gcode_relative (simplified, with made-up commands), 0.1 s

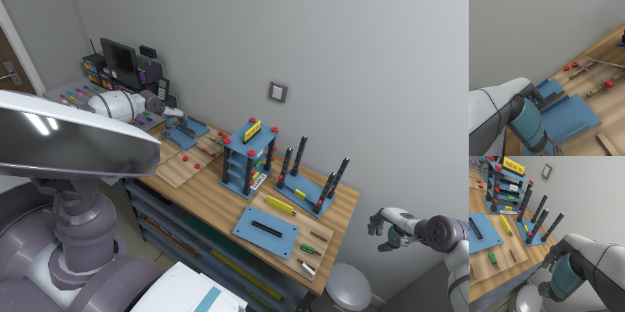R 610 -489 196, 0 1 -100, 89 46 1, 33, tips 22 31 154, 33 84 155, 9 84 154. L 823 515 67, 0 -1 -100, -99 17 0, 73, tips 22 6 153, 21 -122 155, 8 -54 93. Base. Camera 16 -265 890, 66 34 -67, 50 -86 5

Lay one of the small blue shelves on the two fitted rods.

T1 G91 G1 X0.0 Y0.0 Z0.0 A0.0 B0.0 C0.0 S33.3
T2 G91 G1 X0.0 Y0.2 Z-5.6 A0.0 B0.0 C0.0 S72.5
